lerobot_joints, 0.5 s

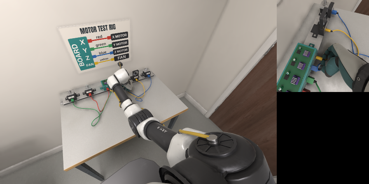R joints 43 3 56 -14 -77 111, 659 -311 24, 51 31 -80, -12 -90 -42, 0, tips 16 37 106, 19 54 108, 7 44 63, -10 42 57, -22 42 51. Torso joints 349. Base. Head -34 45. Camera 74 -50 631, 56 -40 -72, -56 -83 2
{"j1.pos": 43.3, "j2.pos": 3.3, "j3.pos": 56.4, "j4.pos": -14.3, "j5.pos": -77.3, "j6.pos": 110.6, "grip.pos": 0, "thumb_x.pos": 16.3, "thumb_y.pos": 37.4, "thumb_z.pos": 105.8, "index_x.pos": 18.8, "index_y.pos": 54.2, "index_z.pos": 108.1, "middle_x.pos": 6.7, "middle_y.pos": 44.4, "middle_z.pos": 63.0, "ring_x.pos": -9.9, "ring_y.pos": 41.7, "ring_z.pos": 56.7, "little_x.pos": -21.9, "little_y.pos": 41.6, "little_z.pos": 51.1, "t1.pos": 349.3, "forward.pos": 0.0, "left.pos": 0.0, "turn_left.pos": 0.0, "pan.pos": -34.3, "tilt.pos": 44.5}

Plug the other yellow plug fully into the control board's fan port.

{"j1.pos": 45.6, "j2.pos": 3.2, "j3.pos": 53.0, "j4.pos": -14.5, "j5.pos": -75.6, "j6.pos": 110.8, "grip.pos": 0, "thumb_x.pos": 19.4, "thumb_y.pos": 53.4, "thumb_z.pos": 96.8, "index_x.pos": 22.0, "index_y.pos": 37.3, "index_z.pos": 97.2, "middle_x.pos": 6.6, "middle_y.pos": 45.4, "middle_z.pos": 63.0, "ring_x.pos": -9.9, "ring_y.pos": 42.3, "ring_z.pos": 56.1, "little_x.pos": -21.6, "little_y.pos": 41.6, "little_z.pos": 50.9, "t1.pos": 349.4, "forward.pos": 0.2, "left.pos": -0.1, "turn_left.pos": 0.0, "pan.pos": -34.3, "tilt.pos": 44.5}
